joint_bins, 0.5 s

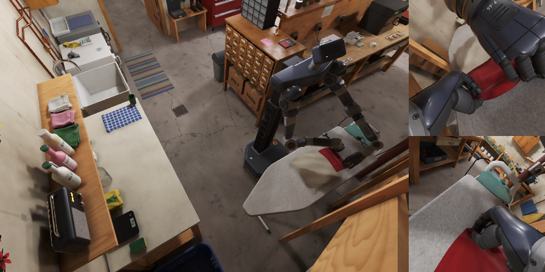R joints 10 35 -63 75 56 -63 -44, 417 95 42, 0 2 -100, 4 100 2, 2, tips 16 41 122, 21 57 124, 4 60 124, -12 57 122, -27 60 109. L joints 15 55 -57 38 83 -77 -91, 555 76 44, 0 -2 -100, 17 99 -2, 9, tips 16 -38 123, 21 -60 125, 4 -63 125, -12 -58 121, -28 -60 109. Torso joints 701. Base. Camera 575 -1147 1467, -48 28 -83, 54 84 -4

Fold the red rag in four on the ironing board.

128 128 128 129 128 128 129 0 127 132 128 128 123 128 128 121 128 128 120 129 128 118 128 128 128 128 129 128 128 128 0 131 106 117 127 141 123 128 136 125 128 129 128 128 130 128 128 128 128 128
